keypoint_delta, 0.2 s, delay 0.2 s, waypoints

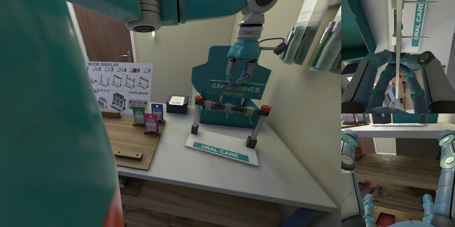R 223 411 -20, -7 -5 100, 68 73 9, 126, tips 0 -73 123, 72 0 123, 0 72 123, -72 0 123. L 214 126 412, -1 100 1, 41 1 -91, 4, tips 0 8 121, 8 0 122, 0 -9 122, -9 0 123. Base. Head 57 30. Camera 1226, 0 50 86, 100 0 0

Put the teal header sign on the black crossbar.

R500500500499500498499500501i500500500m500500500 L499505502498499504502499496t500479484i466499468m500534469r535499467 B500500500 E499500
